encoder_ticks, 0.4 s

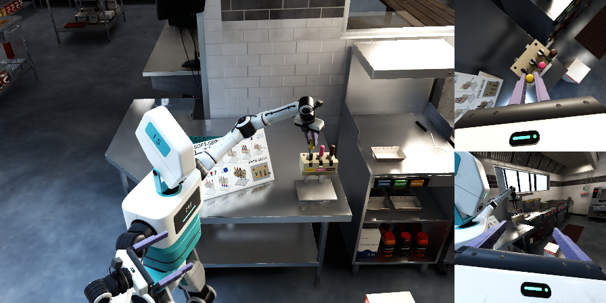R joints 20 53 57 122 -45 91 7, 274 -287 443, 43 90 -7, 87 -43 -23, 128. L joints 131 57 -107 53 75 -108 60, 479 630 342, 9 35 -93, 96 -27 0, 20. Torso joints 380. Base. Camera 807 -983 1397, -36 74 -56, 91 41 -4
2278,2648,2701,3439,1537,3087,2124,128,3538,2696,835,2647,2902,815,2730,20,380,0,0,2048

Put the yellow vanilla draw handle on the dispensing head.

2278,2648,2701,3440,1538,3087,2124,128,3532,2710,838,2668,2899,822,2737,0,380,0,0,2048
